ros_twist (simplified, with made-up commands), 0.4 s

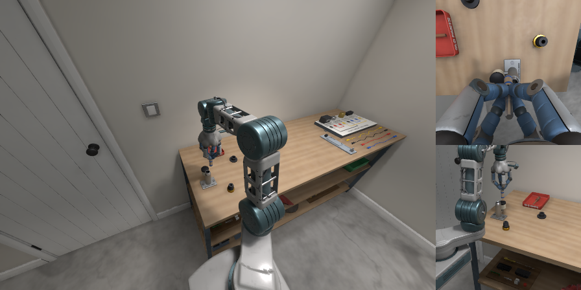R 550 -23 1063, 1 0 -100, -72 69 -1, 3, tips 0 -10 156, 11 0 158, 0 12 157, -11 0 157. Base. Camera 21 134 1573, 73 -27 -62, -35 -94 0

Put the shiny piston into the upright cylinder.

twist: {linear: {x: -0.031, y: 0.050, z: -0.032}, angular: {x: -0.01, y: 0.01, z: 0.09}}
gripper: {position: 0.000}
thumb: {thumb_x: 0.000, thumb_y: 0.000, thumb_z: 0.000}
index: {index_x: 0.000, index_y: -0.003, index_z: 0.000}
middle: {middle_x: 0.000, middle_y: 0.000, middle_z: 0.000}
ring: {ring_x: 0.000, ring_y: -0.003, ring_z: 0.000}
cmd_vel: {linear: {x: 0.000, y: 0.000}, angular: {z: 0.000}}
